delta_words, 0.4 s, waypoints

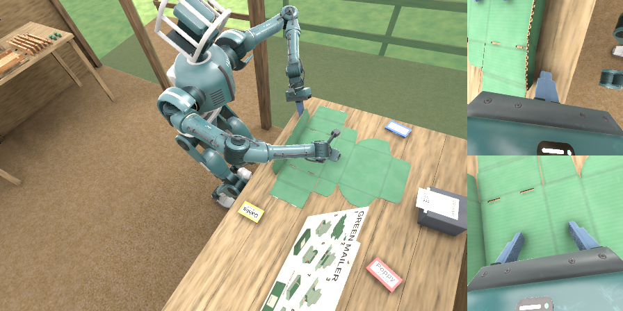R 256 926 643, 33 80 51, 84 0 -54, 89. L 184 917 874, 13 85 -52, -78 41 48, 0. Base. Camera 1744, -13 80 58, 99 16 0

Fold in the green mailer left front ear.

R left 3 down 17 near 1 tipnear 1 ccw 1 tipleft 1 open 1 L right 54 up 3 near 39 tipaway 7 tipleft 11 open 1
